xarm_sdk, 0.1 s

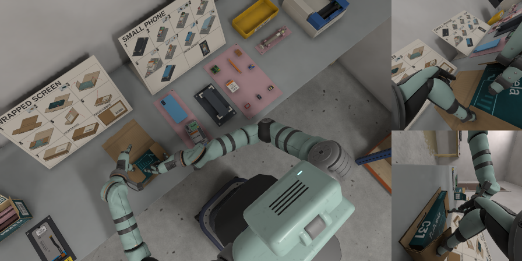R 488 136 840, 69 21 -69, 0 96 29, 63, tips 12 -12 103, 13 89 104, 5 37 62. L 570 190 829, 12 -30 -95, -79 55 -28, 57, tips 13 8 103, 13 -87 104, 5 -37 62. Base. Camera 247 136 1984, 19 -17 -97, -69 -72 0
right.set_servo_cartesian([487.7, 136.4, 840.2, 157.0, 41.7, 164.4])
right.set_gripper_position(660)
right.move_thumb(12.3, -12.4, 102.6)
right.move_index(12.5, 88.9, 103.8)
right.move_middle(5.3, 36.7, 62.2)
left.set_servo_cartesian([569.6, 190.4, 829.3, -163.6, -9.7, -127.8])
left.set_gripper_position(600)
left.move_thumb(12.9, 7.6, 103.0)
left.move_index(13.2, -87.3, 104.5)
left.move_middle(4.9, -36.6, 62.0)
base.move(0.0, 0.0, 0.0)

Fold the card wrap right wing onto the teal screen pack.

right.set_servo_cartesian([487.1, 155.8, 827.8, 164.9, 49.1, 168.3])
right.set_gripper_position(603)
right.move_thumb(13.4, -7.6, 104.3)
right.move_middle(5.3, 36.0, 61.9)
left.set_servo_cartesian([571.0, 190.9, 817.1, -161.9, -9.6, -128.7])
left.set_gripper_position(566)
left.move_thumb(4.5, 4.3, 102.5)
left.move_index(13.3, -88.6, 103.4)
left.move_middle(4.9, -36.6, 62.2)
base.move(-0.1, -0.1, 0.0)
